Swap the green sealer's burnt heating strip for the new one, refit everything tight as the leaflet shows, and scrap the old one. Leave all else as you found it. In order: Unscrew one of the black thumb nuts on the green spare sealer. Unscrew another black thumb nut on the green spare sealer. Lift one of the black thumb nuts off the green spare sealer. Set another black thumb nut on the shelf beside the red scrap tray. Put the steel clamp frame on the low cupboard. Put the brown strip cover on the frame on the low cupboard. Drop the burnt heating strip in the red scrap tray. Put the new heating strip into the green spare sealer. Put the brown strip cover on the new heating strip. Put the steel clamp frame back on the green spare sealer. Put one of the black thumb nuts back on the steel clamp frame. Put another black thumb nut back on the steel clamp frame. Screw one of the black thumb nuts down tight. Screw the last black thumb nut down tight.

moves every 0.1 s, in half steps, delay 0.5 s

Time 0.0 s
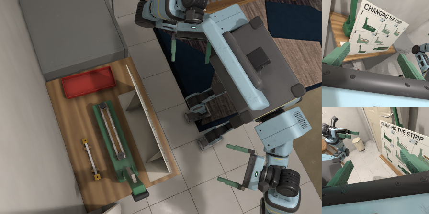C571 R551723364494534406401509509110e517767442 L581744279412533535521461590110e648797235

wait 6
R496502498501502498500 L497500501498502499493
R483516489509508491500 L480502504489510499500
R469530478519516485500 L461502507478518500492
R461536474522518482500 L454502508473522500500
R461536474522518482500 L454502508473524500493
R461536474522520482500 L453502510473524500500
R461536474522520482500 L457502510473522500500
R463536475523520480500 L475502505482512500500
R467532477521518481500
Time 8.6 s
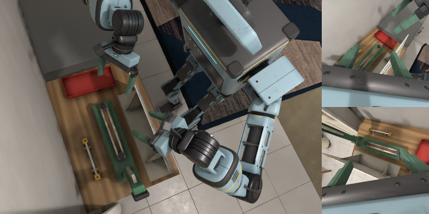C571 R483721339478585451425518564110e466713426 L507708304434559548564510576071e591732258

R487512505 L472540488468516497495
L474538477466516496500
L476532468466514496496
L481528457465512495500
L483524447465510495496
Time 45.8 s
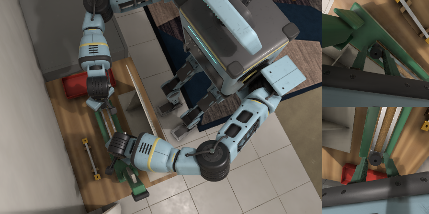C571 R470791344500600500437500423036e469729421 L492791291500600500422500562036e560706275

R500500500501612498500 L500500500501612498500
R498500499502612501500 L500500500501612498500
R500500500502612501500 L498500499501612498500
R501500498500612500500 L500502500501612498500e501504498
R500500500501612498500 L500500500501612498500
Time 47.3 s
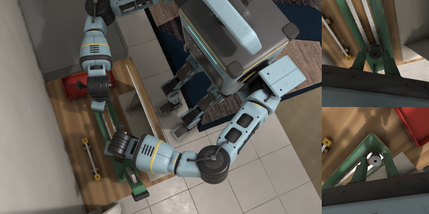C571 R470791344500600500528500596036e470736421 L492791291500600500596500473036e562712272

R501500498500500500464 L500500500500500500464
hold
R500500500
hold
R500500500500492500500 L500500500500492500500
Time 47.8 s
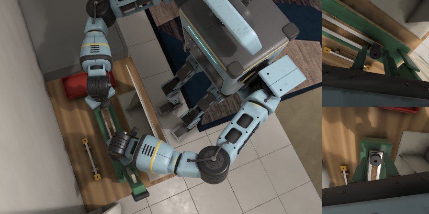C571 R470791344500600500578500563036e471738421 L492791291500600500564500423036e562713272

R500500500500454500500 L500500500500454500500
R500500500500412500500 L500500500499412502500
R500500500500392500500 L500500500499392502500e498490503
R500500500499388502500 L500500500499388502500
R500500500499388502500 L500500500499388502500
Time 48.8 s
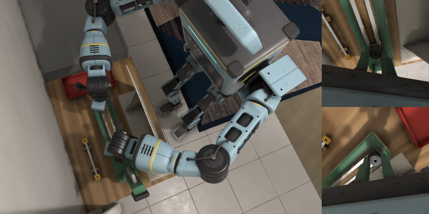C571 R470791344500600500503500600025e470735421 L492791291501600500600499498025e562711273

R500498500498388499500e496482502 L501498498496388502500e498484503
R500498500497388500500 L503498500496388502500
R500498500498388499500 L503496500496388502500
R499498502498388499500 L503496500496388502500
R502496501498388499500 L500496500498388503500e495484507
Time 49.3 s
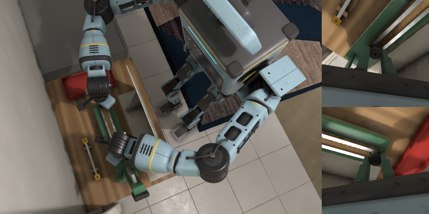C571 R470791344500600501415500553025e469733421 L492791291501600500552499586025e561710273

R500498500499396502500 L500500500499396502500
R500500500499434502500 L500500500500434500500
R502502501500476500500
hold
hold
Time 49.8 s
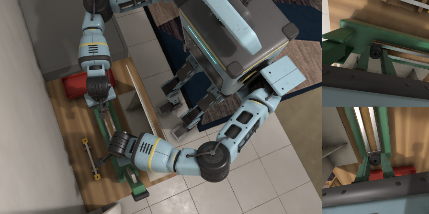C571 R470791344500600500412500453025e469729421 L492790291500600500452500588025e561707274

R496480502 L500472500500500500500
R488464506 L500446500
R461470524 L497436498496502502500
R435492540 L492442497493508507500
R423510544 L485440494488514514500
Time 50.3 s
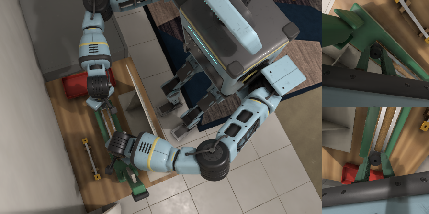C571 R470791344500600500437500423025e469728421 L492790291500600500422500562025e560705275

R431526540 L480440491485518519500
R456558525 L478442490482520522500
R480586511 L478442490482520522500e519456501
R497600500 L476440488482520522500
R500594500 L475440490482522522500
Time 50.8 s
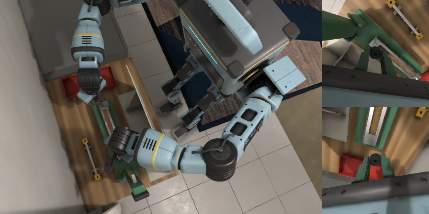C571 R460786350500600500436500423025e467725426 L491776290496600496424500565025e562698274

R500570500 L477440491482522522500
R503546500500500500517 L477442491482520522500
R500522500 L477440491482520522500
L479444492483520520500
L488464496491512513500
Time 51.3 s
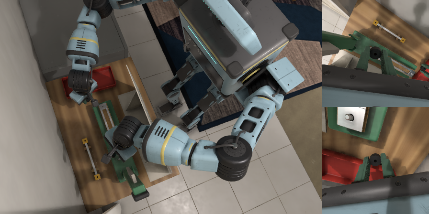C571 R452805355500600501437501423025e468733429 L485760288474595483438498579025e568687274

L496488499497504505500
hold
hold
hold
hold
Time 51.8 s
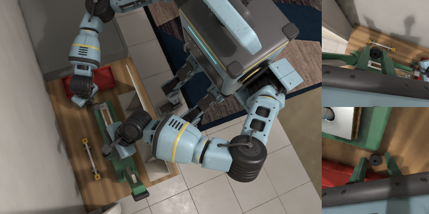C571 R452814355500600501437500423042e469739427 L479745285453585475454500589025e574680273

R500454500
R500408500
R500392497
R505408496498500499500
R512426486493504495500
R522444472488510489500
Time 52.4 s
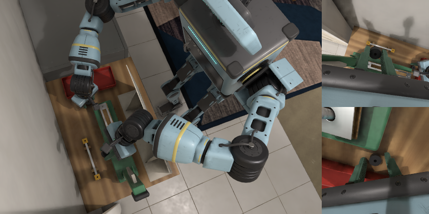C571 R452814355500600501437500423042e469739427 L479744285452584475454501589025e574680273

R532462454481516485500e500492493
R540476443477518481503
R544486440475518480500
R544494440475520480500
R545494439474520482500
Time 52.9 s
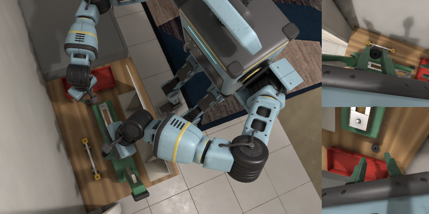C571 R453790354501600498436499424042e466728430 L479744285452584475454501589025e574680273

R545494439474520482500
R544492438475520480500
R542492439475520480503
R541494441472520481500
R541492441472520481500
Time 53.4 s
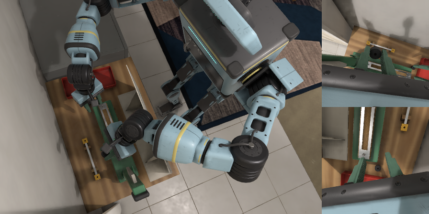C571 R463784339515596476423495436045e467730428 L479745285452584475454501589025e574680273

R541492441474520482500
R538490441475518483500
R524494466485512487500
R508498489
hold
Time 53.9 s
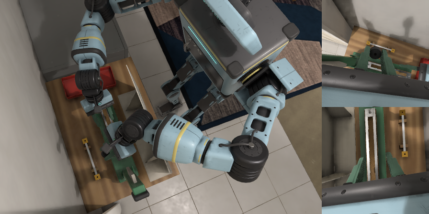C571 R475782322523583450412496453048e469738426 L479744285452584475454501589025e574680273

hold
R500536500499500502490
R500568500
R500568500
R498544499
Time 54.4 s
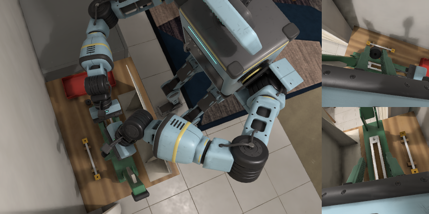C571 R482781311526571434407501465048e472744424 L479744285452584475454501589025e574680273

R500524500
hold
hold
R500502500500500500462
hold
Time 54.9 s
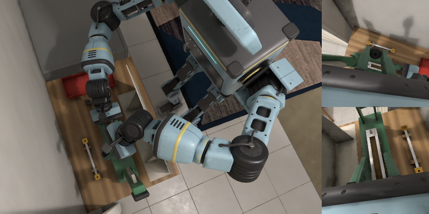C571 R482791311525571434407500464038e474749424 L479745285452584475454501589025e574680273

hold
hold
hold
hold
hold
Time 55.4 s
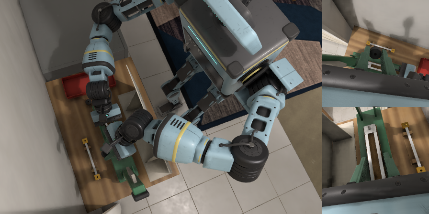C571 R482794311525570434407500464037e475751424 L479744285452584475454501589025e574680273

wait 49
R500498500
R500490500
R502470501e490478500
R499452502
R499466502
hold
hold
hold
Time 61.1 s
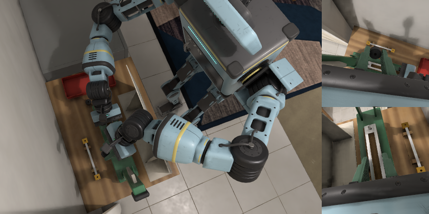C571 R482794311525571434407500464032e475751424 L479745285452584475454501589025e574680273

R486498544
R470498589
R462500610
R465500610
R466500608
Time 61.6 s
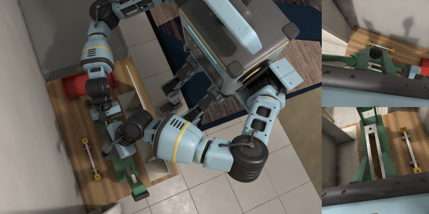C571 R482787311525570434407500464032e473747425 L479745285452584475454501589025e574680273

R467500606
R464500607
R464500607
R464500607
R465500605e521470585
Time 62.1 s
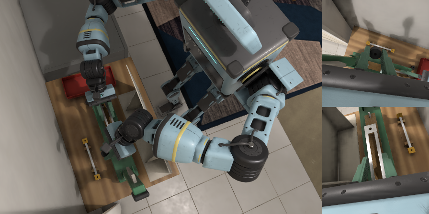C571 R475787332525570433406499465032e471746445 L479744286452584475454501589025e574680273

R466500605
R465500605
R465500605
R464500604
R464500604
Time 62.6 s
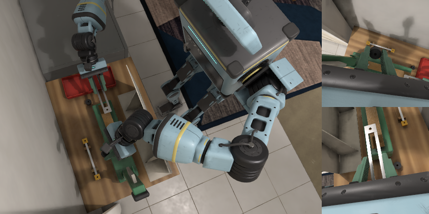C571 R466787361525570433406500465032e475742471 L479744285452584475454500589025e574680273

R463500606
R463500606
R466500605
R465500605
R465504602
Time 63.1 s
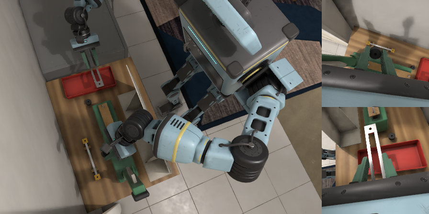C571 R457787390525570433407500464032e483734491 L479744286452584475454500589025e574680273

R467514592
R472528578500502500500
R481552555
R489576534
R495592514
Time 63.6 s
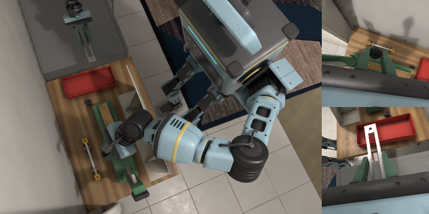C571 R448787419525570433407500464032e491726503 L479744285452584475454500589025e574680273

R499594504e484542474
R500576500502500501500
R498550499500500503515
R503526500
R502510501
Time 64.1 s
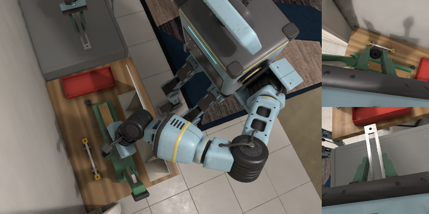C571 R442797438525570433406500465032e492727503 L479744285452584475454501589025e574680273

hold
hold
hold
R506466502
R506420502
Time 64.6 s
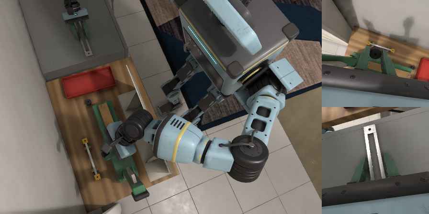C571 R441813438524570433406499465045e489735498 L479744285452584475454501589025e574680273

R501390498
R505396493
R509416477
R514438456
R523462433
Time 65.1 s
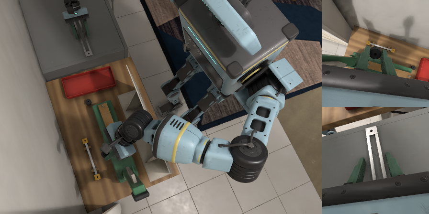C571 R442809438525570433406500465047e490734499 L479745285452584475454501589025e574680273

R529480413
R534492402
R534496399500500500503
R534498399
R534498399e470526459
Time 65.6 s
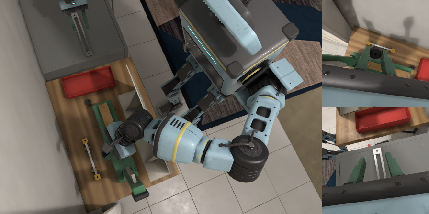C571 R444786431524570433406499465047e493723505 L479745285452584475454501589025e574680273

R534498399500500500500e468524455
R533498401
R535500400
R534496399
R534498399
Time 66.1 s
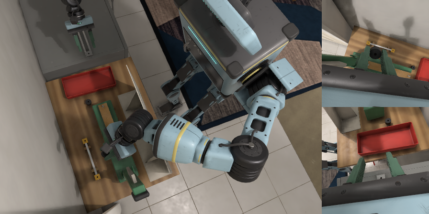C571 R453785404525570433406500465050e489729500 L479744285452584475454501589025e574680273

R534498399500500500503
R534498399
R534500399e474518416
R534498399e476512412
R534496399500500500500
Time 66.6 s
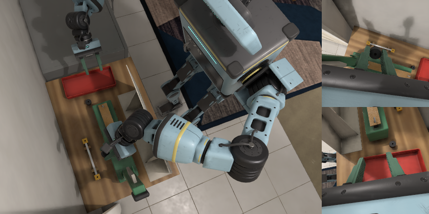C571 R461784377525571434406500465050e480736485 L479744285452584475454501589025e574680273

R533498401
R534498399
R534498399
R534498399
R532498398
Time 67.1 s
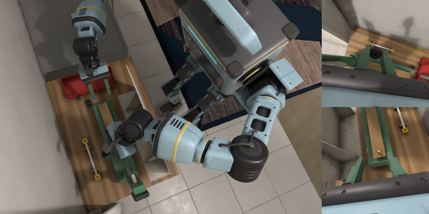C571 R470784349525571434407500464053e472742463 L479745285452584475454501589025e574680273

R531500407
R518498442
R505498482
hold
hold
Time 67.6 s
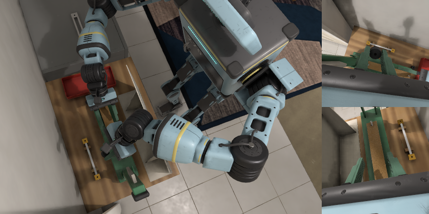C571 R479783321525571434407500464053e471746437 L479744285452584475454501589025e574680273

hold
hold
R500532500
R502560501
R502562501
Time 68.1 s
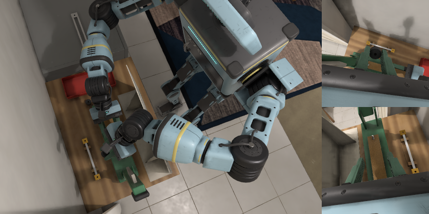C571 R482783311525571434406500465053e473746424 L479744286452584475454501589025e574680273

R500540500
R500522500
hold
hold
R500498500500500500460
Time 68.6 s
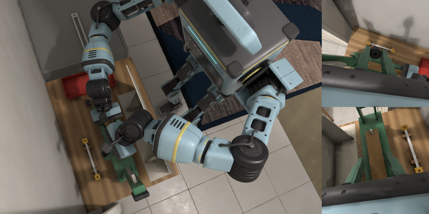C571 R482791311525571434406500465053e474749424 L479745285452584475454501589025e574680273

R500498500500500500460
R500500500500500500460
R500500500500500500490
R500500500500500500490
R500500500500500500490
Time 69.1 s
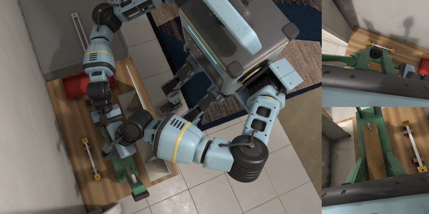C571 R482796311525571434407500465053e475752424 L479744285452584475454501589025e574680273

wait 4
R500496500
R500490500
R500472500
R500458500
R500470500
R500490500
hold
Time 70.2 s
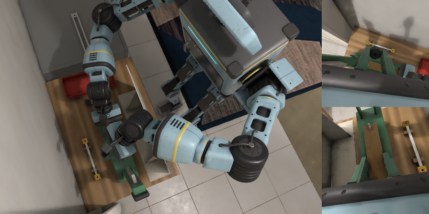C571 R482795311525571434407500465037e475751424 L479745285452584475454501589025e574680273

hold
R486500544e487492542
R470500589
R462500610
R466502608
R467500604
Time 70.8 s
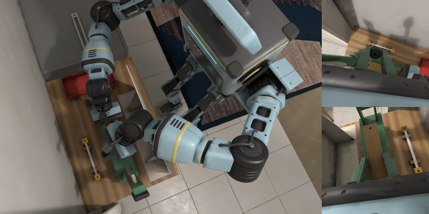C571 R482789311525571434406500465037e474749424 L479745285452584475454501589025e574680273

R466500605
R466500605 L500500500
R464500604
R464502604
R467502604
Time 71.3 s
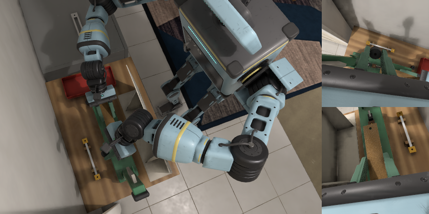C571 R476789332525571434406500465037e471747445 L479744286452584475454501589025e574680273

R467500604
R464500604
R464502604e528464568
R464502604
R465500602
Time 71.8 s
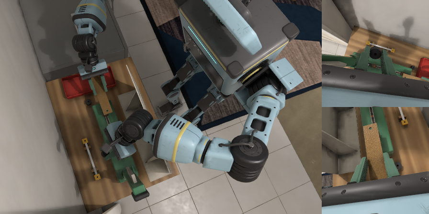C571 R467788361525571434406500465037e475743471 L479745286452584475454500589025e574680273

R465500602
R465502602
R464502604
R464500604
R465502602502500501500
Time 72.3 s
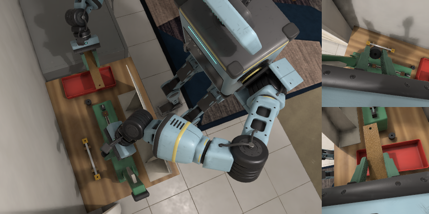C571 R458789389525571434406500465037e483735490 L479745285452584475454500589025e574680273

R468512595
R470522584
R476546562
R485570539
R496588517500500500500
